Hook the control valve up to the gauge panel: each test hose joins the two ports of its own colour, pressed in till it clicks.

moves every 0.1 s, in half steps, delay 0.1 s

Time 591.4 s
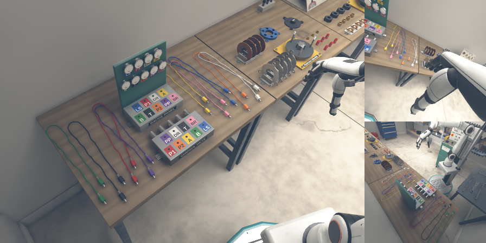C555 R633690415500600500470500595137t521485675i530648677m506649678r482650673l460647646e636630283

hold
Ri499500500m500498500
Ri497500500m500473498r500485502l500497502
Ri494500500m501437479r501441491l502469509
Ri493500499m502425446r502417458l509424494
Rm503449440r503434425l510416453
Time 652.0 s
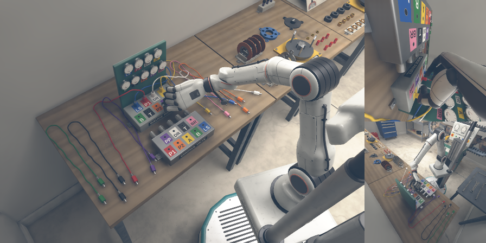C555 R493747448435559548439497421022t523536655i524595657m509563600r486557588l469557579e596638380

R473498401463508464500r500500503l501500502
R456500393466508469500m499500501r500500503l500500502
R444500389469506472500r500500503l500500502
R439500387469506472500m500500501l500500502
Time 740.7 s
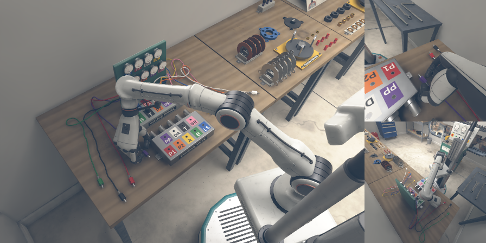C555 R471765390531595503466514407011t525543654i525588657m509562605r486557594l470556585e548674380

Rt500504500i501495500
R502498499t500504500i500495500
Rt500504500i500494500
Rt500503498i500495497m500500499r500500499l500500499
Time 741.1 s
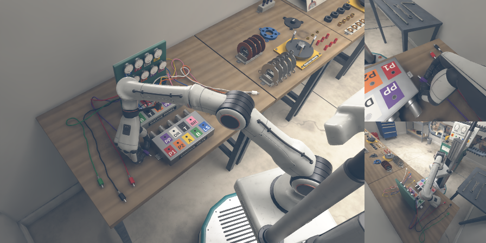C555 R471766390531595503466514407004t524547655i526583657m509562606r486557594l470556585e548674379

Rt502513493i503487491m500500496r500500496l500500497
Rt503521489i504480487m500499495l501500496
Ri504482490m500500495r500500496l501501496
Rt503522489i503480489m500500495r500500496l501501496
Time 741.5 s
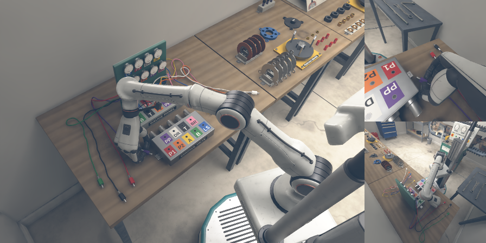C555 R471766390531595503466514407001t524549654i527579655m509561602r486557591l470556582e548674380

Rt503523489m500500496r500500496
Rt503521489i504482490m500500496r500501496l500501497
R503494498t503517491i503486492m500500496r500501496l500501497
R503486498t502513494i502490495m500500496r500501496l500501497
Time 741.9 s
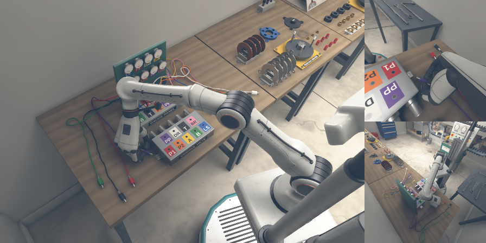C555 R471766390530595503466514407000t524549655i526579656m509561596r486557586l470557578e548673380

R503470498500498504500t502512494m500500496r500501496l500501497
R504454500501498509500m500501497r499501497l500501497
R508438502504496518500
R514426503506492529500m500502498r499502498
